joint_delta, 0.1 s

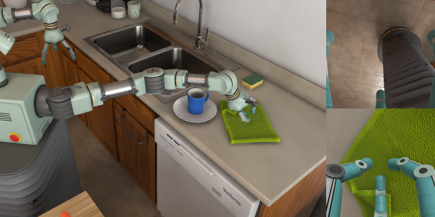R joints 93 56 78 44 93 80 -59, 257 -944 48, 23 -54 -81, -32 74 -58, 26, tips 0 -22 147, 18 11 147, -18 10 147. L joints 112 9 -91 82 -108 117 -56, 489 -14 130, 0 0 -100, 0 -100 0, 142, tips 0 82 147, 71 -41 147, -71 -41 147. Torso joints 285. Camera -858 -703 936, 78 9 -62, 12 -99 1

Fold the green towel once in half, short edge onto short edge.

R506501501498492521464497t500503499i500499500m501500500
